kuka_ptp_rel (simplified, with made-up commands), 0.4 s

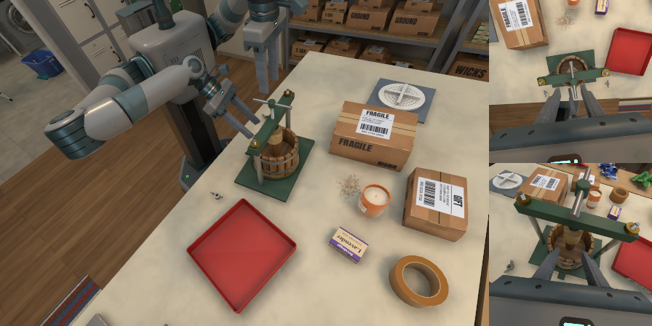R joints 109 38 -92 134 -112 74 -104, 566 -71 168, 58 28 -76, 43 -90 0, 57. L joints 131 2 -110 60 134 -98 71, 620 -31 341, -1 0 -100, 30 -95 0, 51. Torso joints 607. Base. Camera 1027 -435 731, -52 34 -78, 68 71 -14

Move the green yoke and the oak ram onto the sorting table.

R: PTP_REL {A1 -0.09, A2 0.04, A3 -0.05, A4 0.14, A5 -0.19, A6 0.01, A7 0.12}
L: PTP_REL {A1 -1.01, A2 -0.58, A3 -0.36, A4 -0.14, A5 -0.45, A6 1.04, A7 0.06}
SET_torso({t1 1.2})
